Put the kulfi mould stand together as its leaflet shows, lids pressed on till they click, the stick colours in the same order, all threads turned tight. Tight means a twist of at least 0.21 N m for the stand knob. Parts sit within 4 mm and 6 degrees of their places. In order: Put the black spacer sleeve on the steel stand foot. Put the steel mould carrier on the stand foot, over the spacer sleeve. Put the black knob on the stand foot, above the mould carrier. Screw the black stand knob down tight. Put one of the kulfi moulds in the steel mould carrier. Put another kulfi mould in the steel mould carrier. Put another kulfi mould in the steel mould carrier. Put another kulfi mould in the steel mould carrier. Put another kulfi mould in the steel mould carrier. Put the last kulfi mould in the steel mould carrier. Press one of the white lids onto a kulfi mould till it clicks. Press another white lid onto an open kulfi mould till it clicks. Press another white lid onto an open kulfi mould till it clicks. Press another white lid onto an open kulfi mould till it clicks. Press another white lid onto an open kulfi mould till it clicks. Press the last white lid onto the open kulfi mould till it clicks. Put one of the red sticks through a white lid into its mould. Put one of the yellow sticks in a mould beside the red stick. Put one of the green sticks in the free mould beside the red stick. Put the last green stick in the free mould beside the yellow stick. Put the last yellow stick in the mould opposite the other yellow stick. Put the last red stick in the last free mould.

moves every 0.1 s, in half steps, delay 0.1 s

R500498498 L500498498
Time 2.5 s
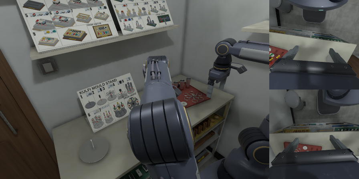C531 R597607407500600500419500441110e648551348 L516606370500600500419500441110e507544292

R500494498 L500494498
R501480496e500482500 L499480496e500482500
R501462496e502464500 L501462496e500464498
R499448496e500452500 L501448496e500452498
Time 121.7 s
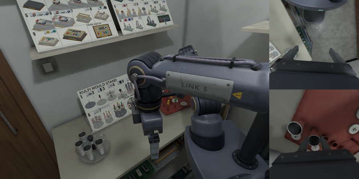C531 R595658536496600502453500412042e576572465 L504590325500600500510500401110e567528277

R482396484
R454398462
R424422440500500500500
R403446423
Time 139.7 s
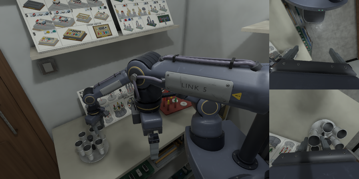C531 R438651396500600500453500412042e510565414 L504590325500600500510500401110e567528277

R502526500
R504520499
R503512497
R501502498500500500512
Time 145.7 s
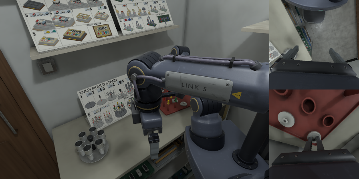C531 R524670524482598510453501412015e564567462 L504590325500600500510500401110e567528277

R481466373e506422441
R478478365498500500500
R478478365
R473478364
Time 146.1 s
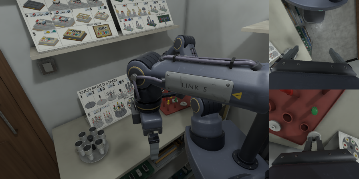C531 R520662500482598511453501412015e565550449 L504590325500600500510500401110e567528277

R469478365
R464478367
R458476368
R452476370
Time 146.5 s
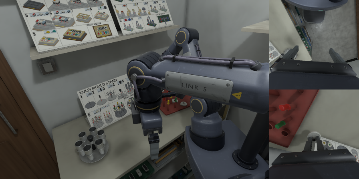C531 R514658473482598510453501412015e563540436 L504590325500600500510500401110e567528278

R447478373
R437476375
R431476385
R422476389
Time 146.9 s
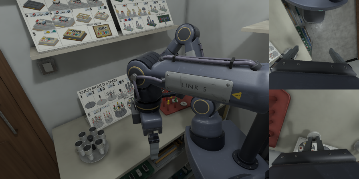C531 R502654447482598510453501412015e560535428 L504590325500600500510500401110e566528278

R414476391
R407476397e443518493
R404478408e435522493
R394476412e425528487
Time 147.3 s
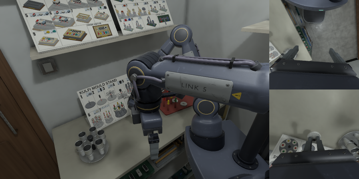C531 R485649426482598510453501412015e551537425 L504590325500600500510500401110e567528278

R392476419e421530480
R387478423e416536475
R386478431e415540471
R383478434e413548465
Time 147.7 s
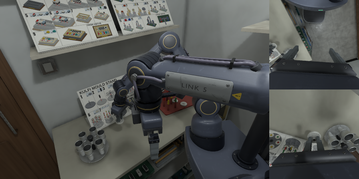C531 R462645409483598510453501412015e535543421 L504590325500600500510500401110e567528277

R380478439
R379482443
R377484443
R385496450
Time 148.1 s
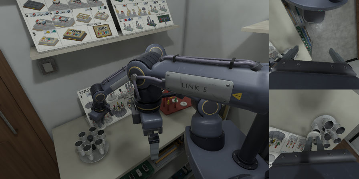C531 R438641396483598510453500412015e517554413 L504590325500600500510500401110e567528277

R395508458
R423522469
R456530482
R482524494
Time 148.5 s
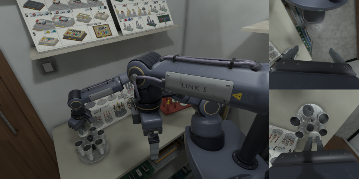C531 R417643387483598510453501412015e502572400 L504590325500600500510500401110e567528277

hold
hold
hold
R497500488
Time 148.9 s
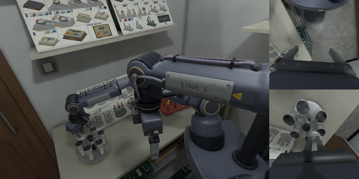C531 R414646386482598510453500412015e500575398 L504590325500600500510500401110e567528277

R490504476
R488516466
R489526470
R493526481500500502500
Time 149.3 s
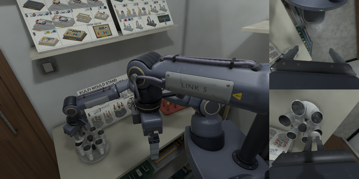C531 R412647382482598510453500412015e498579394 L504590325500600500510500401110e567528277

R498522492
R502520500
R502520500
R504520499
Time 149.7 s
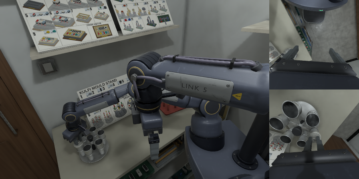C531 R411653379482598510453500412015e497582392 L504590325500600500510500401110e567528277

R504526499
R504526501
hold
R504518501
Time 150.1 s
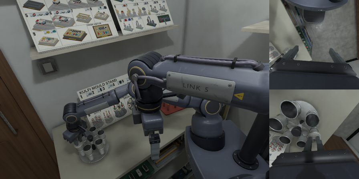C531 R411653379480597510452500412015e497583392 L504590324500600500510500401110e567528277

R504512501
R504508501
R506502501
hold
